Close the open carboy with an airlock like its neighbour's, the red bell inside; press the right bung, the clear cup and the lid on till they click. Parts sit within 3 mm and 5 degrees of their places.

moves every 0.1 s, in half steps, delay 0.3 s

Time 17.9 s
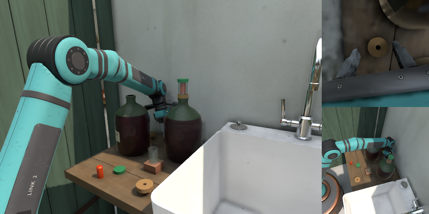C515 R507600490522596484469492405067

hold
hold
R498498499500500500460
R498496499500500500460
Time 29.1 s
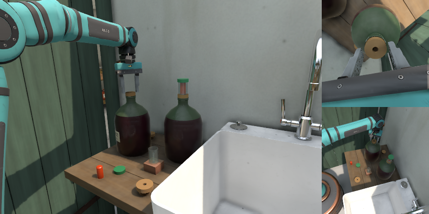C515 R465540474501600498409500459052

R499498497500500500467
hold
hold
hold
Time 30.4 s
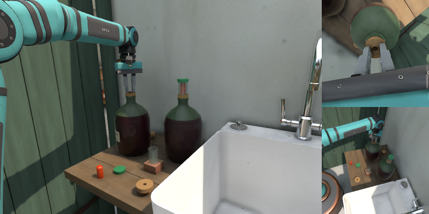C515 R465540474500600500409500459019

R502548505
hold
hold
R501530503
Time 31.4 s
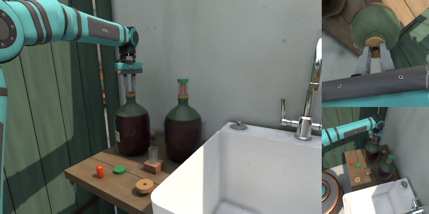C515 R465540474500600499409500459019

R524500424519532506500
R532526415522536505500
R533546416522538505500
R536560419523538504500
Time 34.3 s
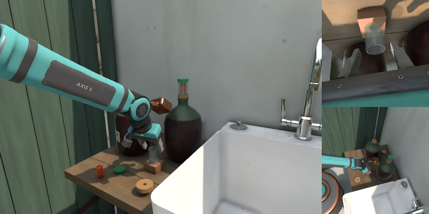C515 R491589430522587545410500544061

R498498499500500500460
R499498497500500500460
R499498497500500500460
R499498497500500500462
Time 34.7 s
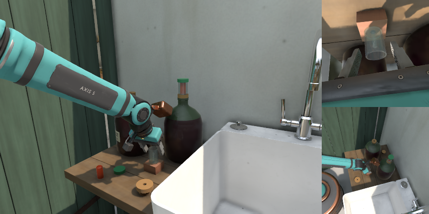C515 R491592431522587545410500544061

hold
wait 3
R500478500
R500460500
R497436501
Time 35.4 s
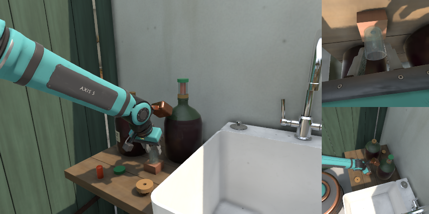C515 R491592430522587545410500544037

R495420504
R488402518
R480386532
R472380546
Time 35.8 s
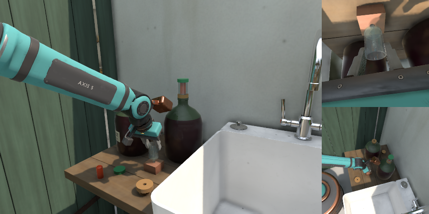C515 R491586431522587545410500544037

R468378553
R465378558499500502500
R461378561
R460380563
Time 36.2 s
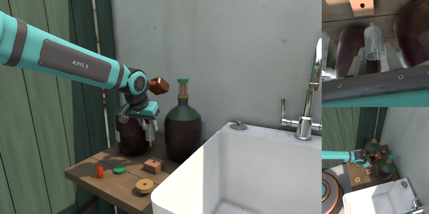C515 R488568436522587545410500544037

R460382564
R461384565500500500500
R460384567
R459386569
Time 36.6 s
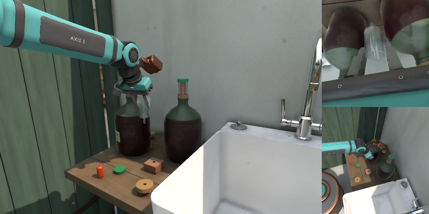C515 R482548447522587544410500544037

R456392574500500500500
R452410583
R448434590503500499500
R453466581
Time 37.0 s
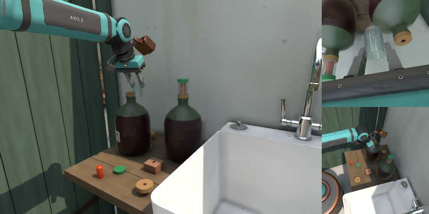C515 R475529458522587543410500544037

R463492562
R479502534503498499500
hold
hold
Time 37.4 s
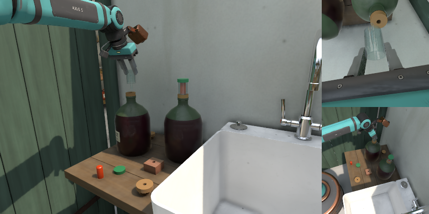C515 R468519473522587544410501544037

R498498499502500501500
hold
hold
R501508498
R501518498
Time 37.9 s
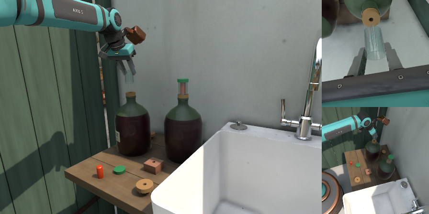C515 R466520476522587545410500544037

R501524498
R501524498
R501528498
R499532497
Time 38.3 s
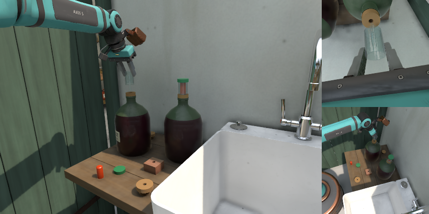C515 R466522476522587545410500544037

R498534499
R500532500
R500520500
R500510500
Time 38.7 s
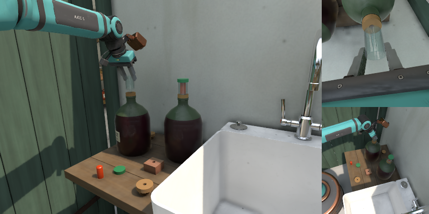C515 R466527476522587545410500544037

hold
hold
R500504500500500500510
hold
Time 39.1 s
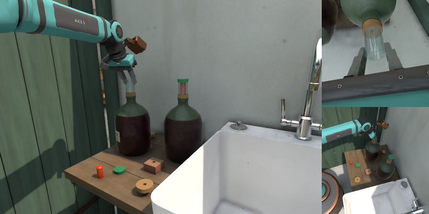C515 R466530476522587545410500544037

hold
hold
R498492495496500503500
R498486495487500507500
R498480495477500512500
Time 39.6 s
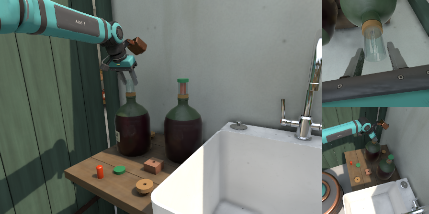C515 R466531476522587545410500544047

R498478495469500515500
R498478495462500518500
R497478494460500519500
R497478494460500519500
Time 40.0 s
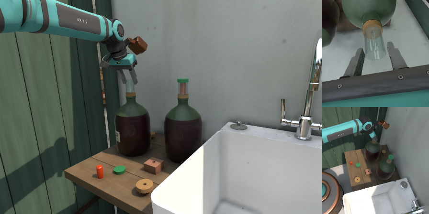C515 R466530476520589541410500544047

R497480494460500519500
R498482495463500516500
R500484496472500514500
R499488497482500508500
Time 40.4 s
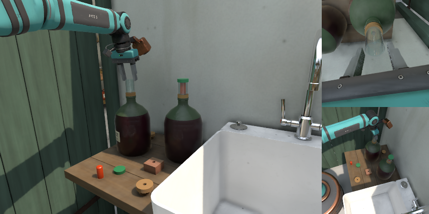C515 R465526475509598519410500544047

hold
R497496496
hold
R499498497500500500478
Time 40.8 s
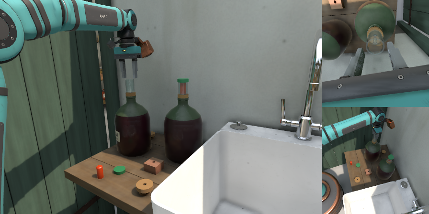C515 R465524475501600502410500544047

hold
hold
hold
R499500497
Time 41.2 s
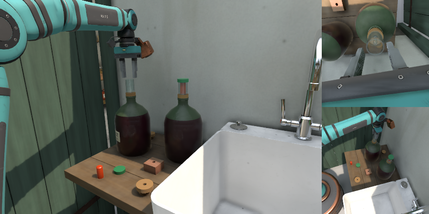C515 R465524475500600500410500544036

R499508497
R501516498
R500520500
R502522501
R501528503
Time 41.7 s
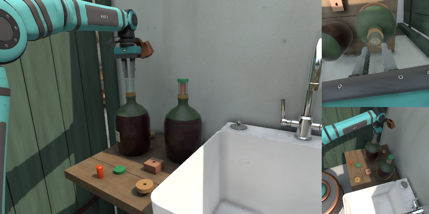C515 R465524475500600500410500544025

R503536504
R503542504
R502546505
hold
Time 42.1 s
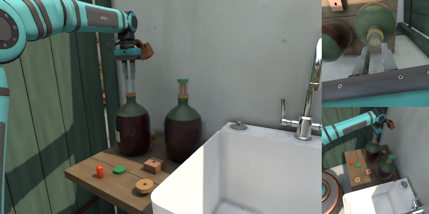C515 R465526475500600501410500544025

hold
R500500500500500500500
hold
hold
hold
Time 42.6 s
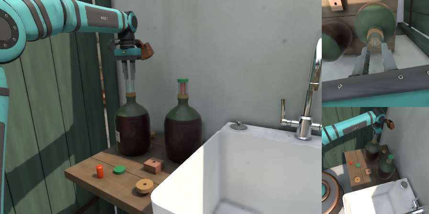C515 R465526475501600501410500544025

hold
R499494497
R497488494501500498520
R489480475503502499500
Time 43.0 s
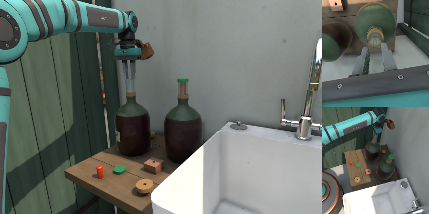C515 R465526475500600500410500544025

R479480452
R470498422505506498500
R467526404506508497500
R469552396506510497500
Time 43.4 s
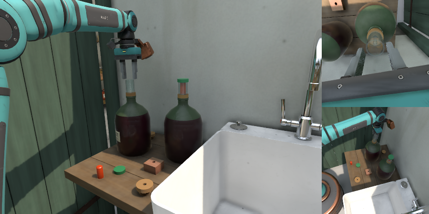C515 R465525474501600501410500544045

R472570398506510497500
R477582402506510497500
R477588405506508497500
R474592408506506497500
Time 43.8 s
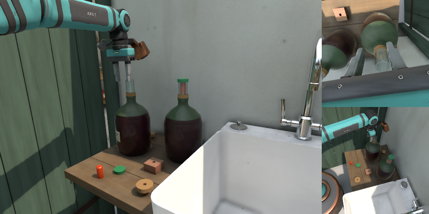C515 R460527460502600504412500547045

R471596413
R467602420501500498500
R466606426497496501500
R463608431496494503500
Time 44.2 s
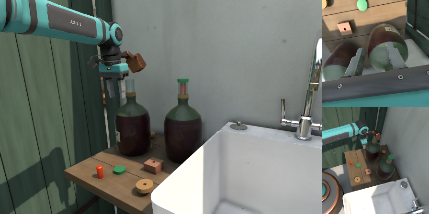C515 R456542445504600508414500552045

R461610435496492503500
R459612438494492503500
R459614443494490503500
R462614449491490504500
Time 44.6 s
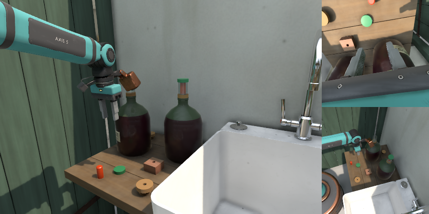C515 R450560432504600507414500551045

R466612458493490505500
R475594470494494503500
R483570481
R491540491
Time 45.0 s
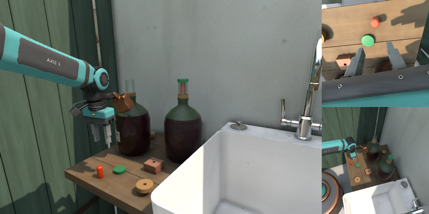C515 R443579423502600504411500546045

hold
hold
hold
hold
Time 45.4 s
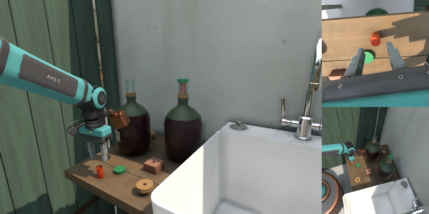C515 R440593419501600501410500544045

R499514497
R499530497499498502500
R499538497
R500534500
R498522499
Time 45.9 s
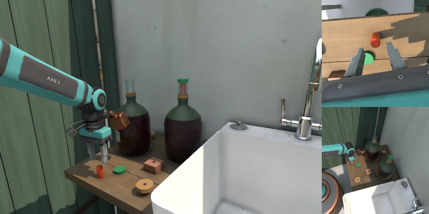C515 R440594419501600501410500544045

hold
hold
R501498498500500500460
R501498498500500500460
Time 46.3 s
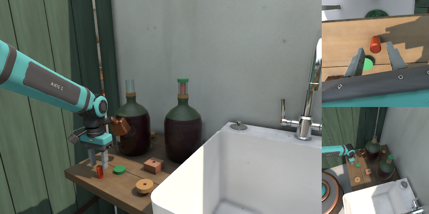C515 R440600419500600500410500543045

R501498498500500500463
hold
hold
hold
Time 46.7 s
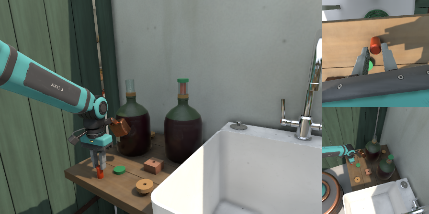C515 R440601419500600500410500543026

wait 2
R500476500
R501452503501502498500
R507414508504504497500
R512388516506504497500
R520370525509504496500
R524366534509504496500
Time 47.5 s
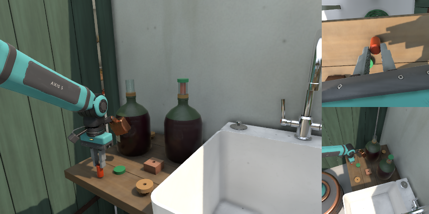C515 R440598419500600500410500543022

R529366543506504497500
R530368549504504497500
R530370553503504499500
R531372556
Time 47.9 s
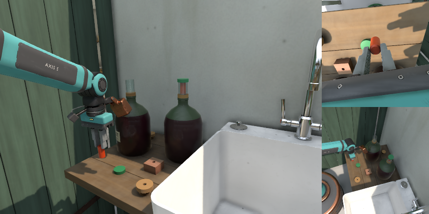C515 R443578423502600505411500545022

R530374558
R529376562
R530380569497500501500
R530382574495500502500
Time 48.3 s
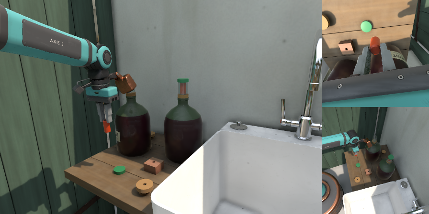C515 R448557431503600507412499547022

R530386578494498503500
R529388580494496503500
R531392584494496503500
R533400589494496503500
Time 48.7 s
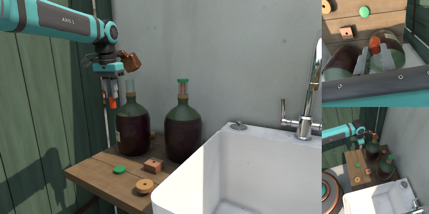C515 R453536443503600505412500547022

R538422601495496502500
R539448606496496503500
R534478595499496502500
R526498572500496500500
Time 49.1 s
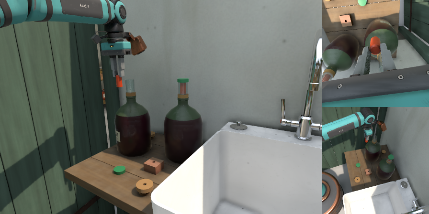C515 R458518456501600502411500546022

R516506541
hold
hold
R500500500
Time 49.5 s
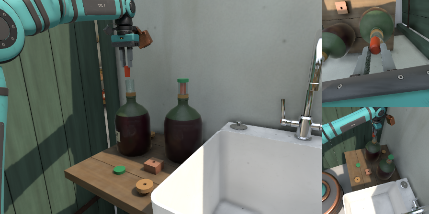C515 R464512471500600500410500544022

hold
hold
hold
R499510497
R498522499
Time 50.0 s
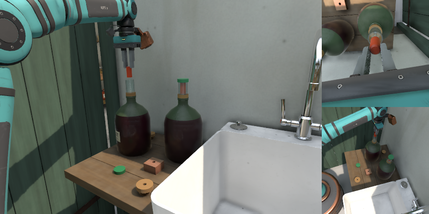C515 R465513475500600500410500543022

R498532499
R500536500
R501538498
R499536497
R499534497
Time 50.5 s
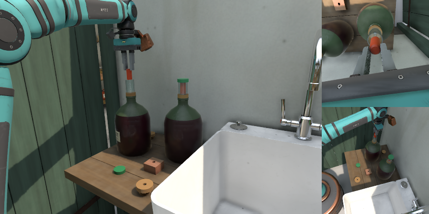C515 R465516475500600500410500543022

R499528497502500501510
R499518497502500501508
hold
R499500497
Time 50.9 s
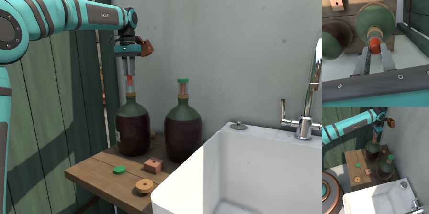C515 R465523475500600500410500543022

hold
hold
hold
hold
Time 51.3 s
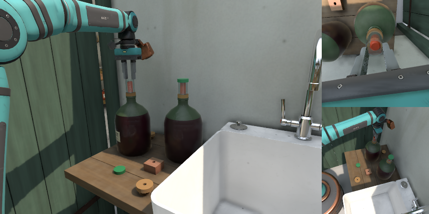C515 R465525475500600501410499543030

R499492497
R498488495500502500538
R489484478498506499500
R479486456498510499500
R471508429500516500500
R469538412500520500500
R477570409500522500500
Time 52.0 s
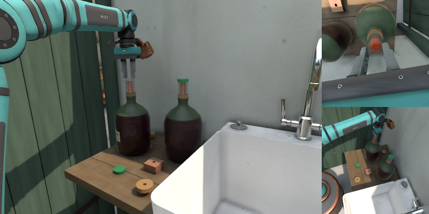C515 R465524474500600500411500545030

R487592417500520500500
R496606425500520500500
R499610428500520500500
R498612430501520498500
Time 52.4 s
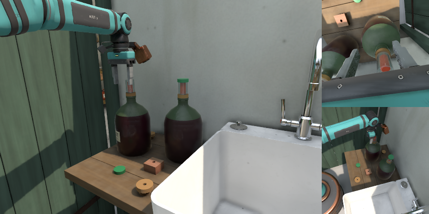C515 R460531460500600500416500555068

R499612433501520498500
R497614436501518498500
R495616440500516500500
R492618441500514500500
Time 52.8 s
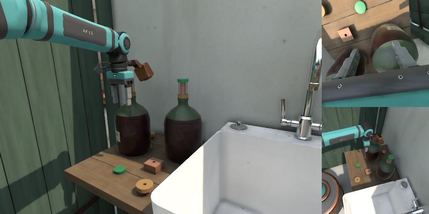C515 R460547450500600500422500563068

R491618442500514500500
R490618444500512500500
R490620449500512500500
R490618453500510500500
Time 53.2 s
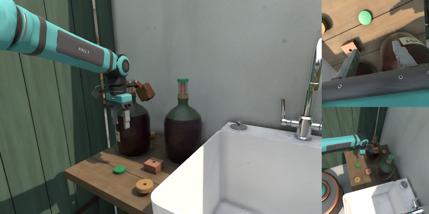C515 R459570439500600501430500571068

R490614460500510500500
R491594470
R494570483500504500500
R498540492
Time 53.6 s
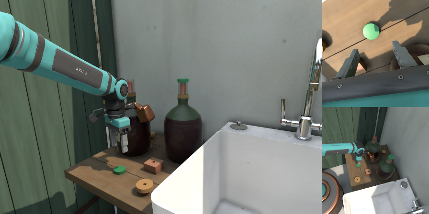C515 R457590430500600501435500576068

hold
R499504497
hold
hold
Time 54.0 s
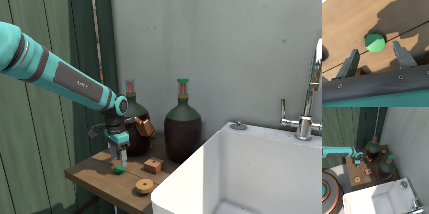C515 R456602428500600500436500577068

hold
R500514500
R500530500
R498540499
R499538497
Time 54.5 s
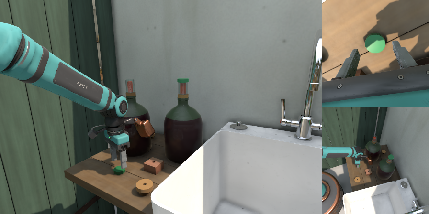C515 R456602427500600500436500577068

R499524497500502500500
hold
hold
R498500499500500500460
